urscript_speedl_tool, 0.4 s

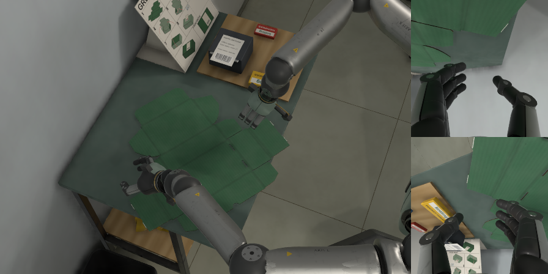R 84 1480 963, -17 95 26, -60 11 -79, 62, tips 0 -40 145, 23 39 146, 0 39 147, -23 39 147. L -283 1473 741, -64 64 43, -63 -11 -77, 50, tips 0 35 145, 23 -33 147, 0 -33 147, -23 -33 147. Base. Camera 2371, -4 86 51, 100 5 0

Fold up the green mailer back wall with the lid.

speedl(in_tool([-0.075, -0.050, 0.099, 0.10, -0.05, 0.09]), a=5) # right
rq_move(130) # right
set_thumb([0.000, 0.000, 0.000]) # right
set_index([0.000, 0.000, 0.000]) # right
set_middle([0.000, 0.000, 0.000]) # right
set_ring([0.000, 0.000, 0.000]) # right
speedl(in_tool([0.067, -0.011, 0.086, -0.02, -0.05, 0.07]), a=5) # left
rq_move(154) # left
set_thumb([0.000, 0.000, 0.000]) # left
set_index([0.000, 0.000, 0.000]) # left
set_middle([0.000, 0.000, 0.000]) # left
set_ring([0.000, 0.000, 0.000]) # left
set_base([0.000, 0.000, 0.000])
